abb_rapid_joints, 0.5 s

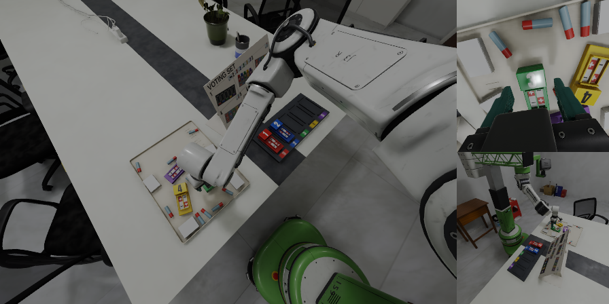R joints 35 78 -135 127 50 -64 -71, 651 119 71, 0 0 -100, 5 100 0, 68. Torso joints 509. Base. Head -42 65. Camera 487 154 657, 31 -28 -91, -67 -74 0
MoveAbsJ [34.8,78.4,-134.7,126.7,50.3,-64.3,-71.2], vmax, fine, tool0;
g_MoveTo 68.2;
Set_torso [508.7];
Set_base [0.0,0.0,0.0];
Set_head [-42.0,65.1];

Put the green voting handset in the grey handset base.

MoveAbsJ [34.2,74.9,-137.4,121.8,47.4,-62.1,-72.4], vmax, fine, tool0;
Set_base [0.2,-0.1,0.0];
Set_head [-42.0,65.0];
